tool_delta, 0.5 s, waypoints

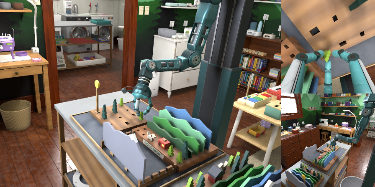R 36 576 1122, 0 100 0, 40 0 92, 27, tips 0 -22 152, 19 11 152, -19 11 153. Base. Camera 645, 3 39 92, 100 -6 0

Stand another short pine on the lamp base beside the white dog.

R500500500500500500483t500510500i491495500m508495500 B500500500
